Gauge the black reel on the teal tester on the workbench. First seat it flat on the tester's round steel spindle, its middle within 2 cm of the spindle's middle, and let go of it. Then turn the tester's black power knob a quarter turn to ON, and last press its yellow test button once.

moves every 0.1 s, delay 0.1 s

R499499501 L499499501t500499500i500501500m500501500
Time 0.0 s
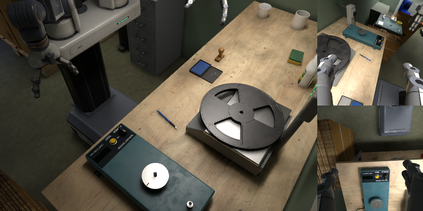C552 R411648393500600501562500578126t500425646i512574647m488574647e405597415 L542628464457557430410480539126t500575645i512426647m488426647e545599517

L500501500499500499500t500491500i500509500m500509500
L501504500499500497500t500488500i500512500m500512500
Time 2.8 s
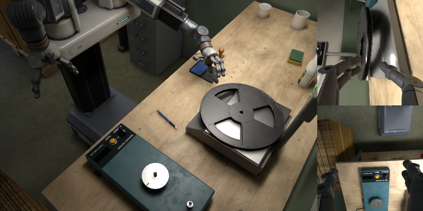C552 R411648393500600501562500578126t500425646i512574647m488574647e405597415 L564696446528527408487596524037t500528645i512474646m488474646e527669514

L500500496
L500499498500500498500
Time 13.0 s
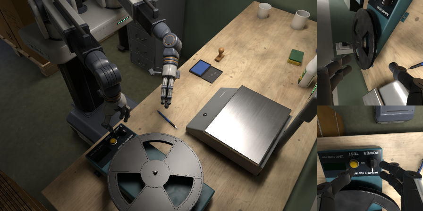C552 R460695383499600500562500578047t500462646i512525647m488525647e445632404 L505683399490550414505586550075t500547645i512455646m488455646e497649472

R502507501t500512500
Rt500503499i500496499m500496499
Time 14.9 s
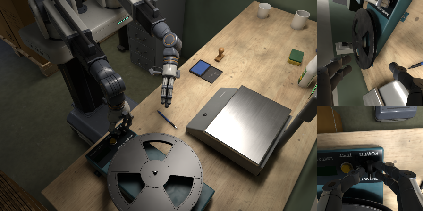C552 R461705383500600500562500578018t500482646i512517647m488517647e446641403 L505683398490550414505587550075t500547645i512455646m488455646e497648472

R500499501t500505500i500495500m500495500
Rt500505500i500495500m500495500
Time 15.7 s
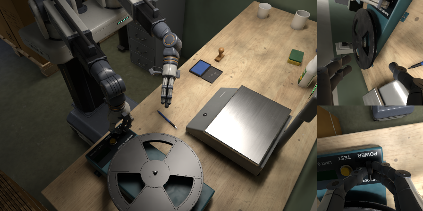C552 R461705383500600500573500569006t500488645i512510646m488512647e446641403 L505683398490550414505587550075t500547645i512455646m488455646e497648472

R499498501500547500500
R499498501500550499500
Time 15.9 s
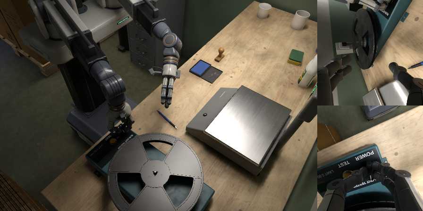C552 R461705383500600500589500546006t500488645i512510646m488512647e446641403 L505683398490550414505587550075t500547645i512455646m488455646e497648472

R499498501500552499500
R499498501500551500500
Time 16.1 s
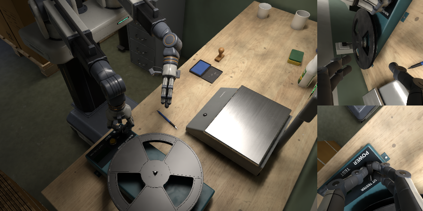C552 R461705383500600500597500522006t500488645i512510646m488512647e446641403 L505683398490550414505587550075t500547645i512455646m488455646e497648472

R499498501500549500500
R499498501500546500500
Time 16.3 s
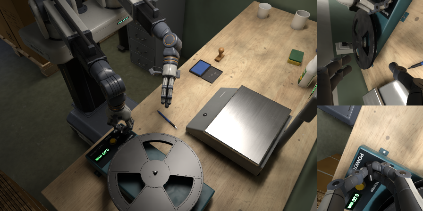C552 R461705383500600500598500478006t500489645i512510646m488512647e446641403 L505683398490550414505587550075t500547645i512455646m488455646e497648472

R499498501500539500500
R498498501500530500500
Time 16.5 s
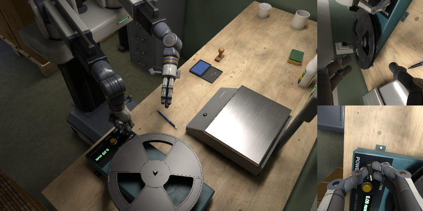C552 R461705383500600500585500448006t500489645i512510646m488512647e446641404 L505683398490550414505587550075t500547645i512455646m488455646e497648472

R498498501500518500500
hold
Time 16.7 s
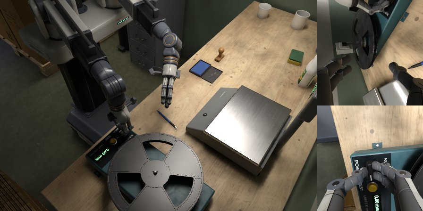C552 R461705383500600500572500431006t500489645i512510646m488512647e447641404 L505683398490550414505587550075t500547645i512455646m488455646e497648472

hold
Rt500519490m500480491
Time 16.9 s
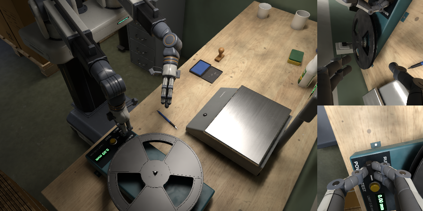C552 R461705383500600500567500426006t500489645i512510646m488513647e446641404 L505683398490550414505587550075t500547645i512455646m488455646e497648472

hold
Rt500510496i500493497m500490496
R498497501t500501500i500500501m500500501
R498494501t500499500i500502500m500501500
R498489501t500497500i500502500m500502500
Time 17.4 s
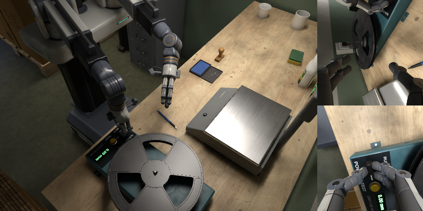C552 R461705383500600500567500426007t500488645i512511647m488514647e446641404 L505683398490550414505587550075t500547645i512455646m488455646e497648472

R498486500499500497500t500496499i500503499m500503499
R498487500498499492500t500493500i500507499m500506499
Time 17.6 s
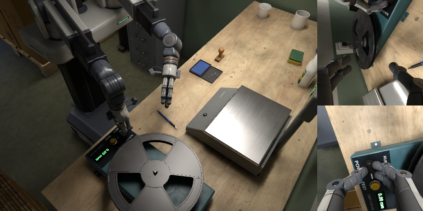C552 R461704383500600500567500426010t500487645i512512647m488516648e446640404 L505683398490550414505587550075t500547645i512455646m488455646e497648472

R497489499496499488500t500494500i500507500m500505499
R496489497495499486500t500495500m500503499
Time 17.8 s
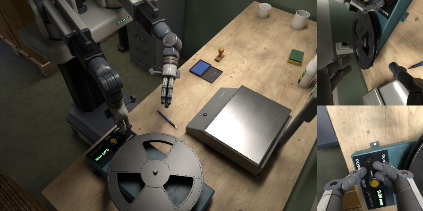C552 R461701383505600499567496426015t500484645i512514646m488518647e444638404 L505683398490550414505587550075t500547645i512455646m488455646e497648472

R495489496495500484500
R494490493495499483500
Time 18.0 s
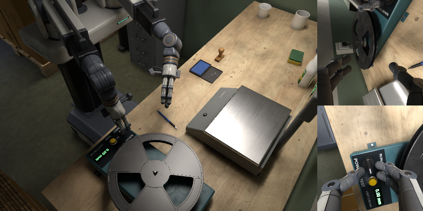C552 R460699382514599496567487427023t500480645i512519646m488520646e438637406 L505683398490550414505587550075t500547645i512455646m488455646e497648472

R492491491495499482500
R492492489494499481500
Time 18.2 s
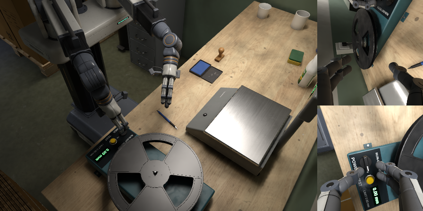C552 R460697381526596492565477428024t500479645i512519646m488520646e431637407 L505683399490550414505587550075t500547645i512455646m488455646e497648472

R492493488494499481500
R492495488494499481500
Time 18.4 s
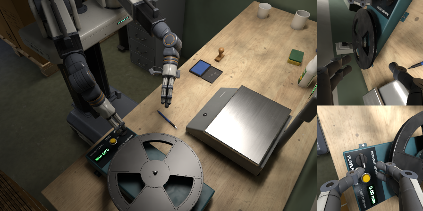C552 R458696378538592489562466429024t500479645i512519646m488520646e424638408 L505683398490550414505587550075t500547645i512455646m488455646e497648472

R492498489495500482500
R492500490495500484500
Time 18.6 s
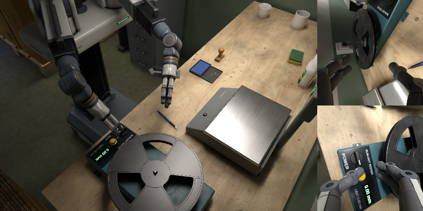C552 R457695376550585486557455431024t500479645i512519646m488520646e417640407 L505683398490550414505587550075t500547645i512455646m488455646e497648472

R493501492495499485500
R494503493496499486500
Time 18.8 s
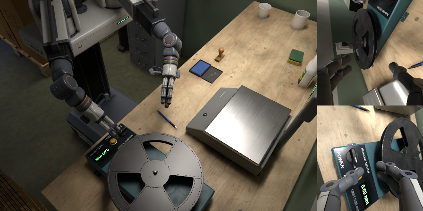C552 R456695373560578483551447433024t500479645i512519646m488520646e412643407 L505683398490550414505587550075t500547645i512455646m488455646e497648472

R495505494496500487500 L500498501
R495506495496500488500
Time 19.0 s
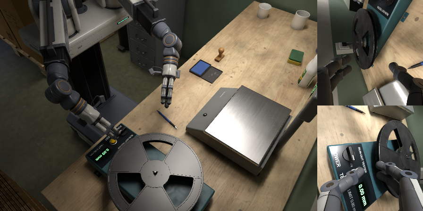C552 R455695372567571481546440435024t500479645i512519646m488520646e407647407 L505683398490550414505587550075t500547645i512455646m488455646e497648472

R495508497497499489500
R496511498497499491500
